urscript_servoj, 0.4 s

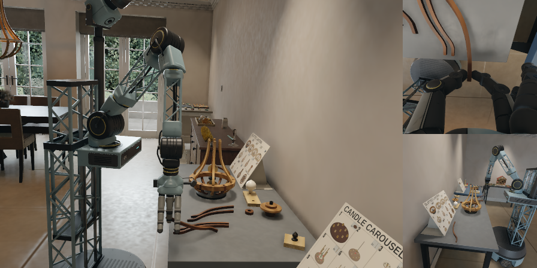R joints 14 36 -32 126 42 28 1, 449 -334 107, 0 0 -100, 17 -98 0, 5, tips 0 -17 176, 30 114 165, 0 12 179, -30 115 165. Torso joints 494. Base. Camera 655 -1475 674, -8 98 -20, 99 10 5
servoj([0.2386, 0.6319, -0.5582, 2.2037, 0.7318, 0.4939, 0.0231])
rq_move(246)
set_thumb([0.000, -0.017, 0.176])
set_index([0.030, 0.114, 0.165])
set_middle([0.000, 0.012, 0.179])
set_ring([-0.030, 0.115, 0.165])
set_torso([0.494])
set_base([0.000, 0.000, 0.0000])

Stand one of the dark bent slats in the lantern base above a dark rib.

servoj([0.0513, 0.5665, -0.7026, 2.0826, 0.5739, 0.6957, 0.2621])
rq_move(255)
set_thumb([0.000, -0.013, 0.175])
set_index([0.030, 0.115, 0.164])
set_middle([0.000, 0.006, 0.177])
set_ring([-0.030, 0.118, 0.163])
set_base([0.000, 0.000, 0.0001])
